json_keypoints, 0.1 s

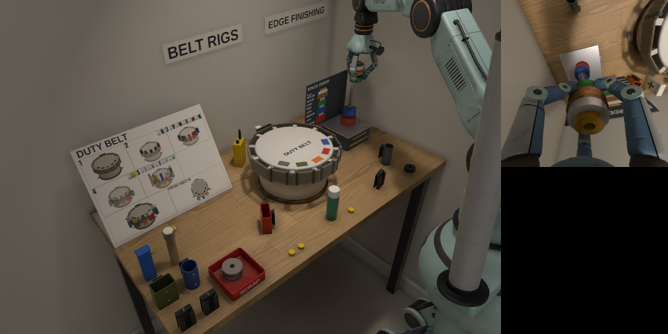R 582 -231 281, 0 1 -100, 65 76 0, 35, tips 0 -21 145, 23 11 146, -25 14 146. Camera -252 790 832, 67 -45 -59, -58 -81 -4
{"arm": {"points": [582.0, -232.0, 400.8, 564.1, -251.8, 280.7, 599.5, -210.3, 280.9], "thumb": [0.0, -21.1, 145.2], "index": [22.8, 11.3, 146.4], "middle": [-25.5, 14.3, 146.4]}}

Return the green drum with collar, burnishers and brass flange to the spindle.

{"arm": {"points": [596.2, -238.6, 407.5, 585.7, -254.7, 287.4, 608.3, -222.1, 287.6], "thumb": [0.0, -13.0, 141.3], "index": [3.0, 5.4, 138.4], "middle": [-7.5, 6.3, 138.9]}}
